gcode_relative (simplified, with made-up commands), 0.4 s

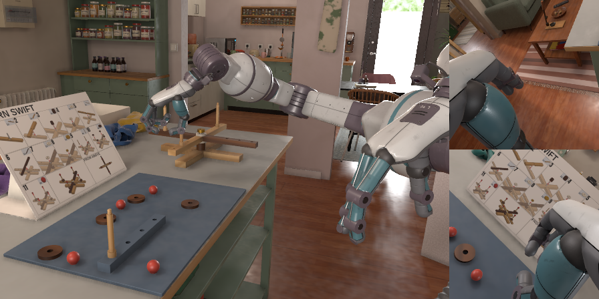R 663 -621 1029, 7 -5 -100, 88 -46 8, 13, tips 24 34 133, 26 82 135, 9 54 93. L 585 138 1089, 0 0 -100, -100 0 0, 119, tips 21 14 152, 30 -130 154, 6 -130 154. Base. Camera 1025 494 1331, -43 -86 -28, -90 44 3

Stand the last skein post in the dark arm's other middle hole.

T1 G91 G1 X52.7 Y80.9 Z-1.0 A-0.1 B-0.1 C2.1 S13.6
